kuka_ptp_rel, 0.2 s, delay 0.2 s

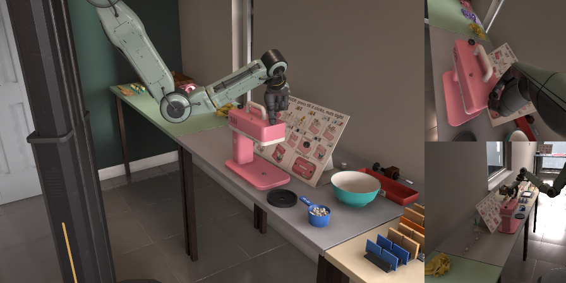R joints -5 21 96 34 -99 -56, 599 170 1070, 0 -1 -100, 31 95 -1, 7, tips 20 38 147, 21 75 149, 8 53 85, -13 49 76. Torso joints 833. Base. Camera 405 -1178 1549, -2 92 -39, 100 1 -3

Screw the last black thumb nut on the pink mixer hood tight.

PTP_REL {A1 -3.17, A2 -3.19, A3 4.80, A4 -10.28, A5 4.14, A6 16.71}
GRIP(0.0)
SET_thumb({thumb_x 0.0, thumb_y -8.4, thumb_z 4.0})
SET_index({index_x -1.2, index_y 7.4, index_z 4.1})
SET_middle({middle_x 0.1, middle_y 0.0, middle_z -2.2})
SET_ring({ring_x 0.0, ring_y 1.0, ring_z -2.4})
